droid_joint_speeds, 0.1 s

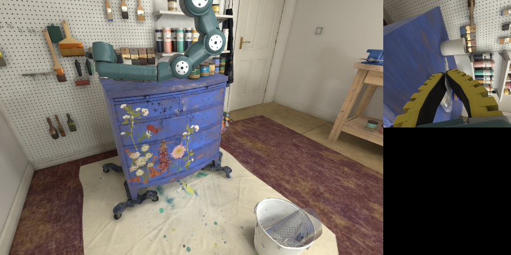R joints 16 -27 70 53 -71 -94 -9, 261 -323 976, -30 -90 -33, -3 -33 94, 0. Torso joints 351. Base. Camera 401 667 1119, -44 -76 -47, -87 50 1

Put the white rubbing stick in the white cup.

[0.58, -0.22, 0.59, 0.43, 0.78, 0.29, -1.23, 1.00, 0.000, 0.000, 0.000, 0.00]
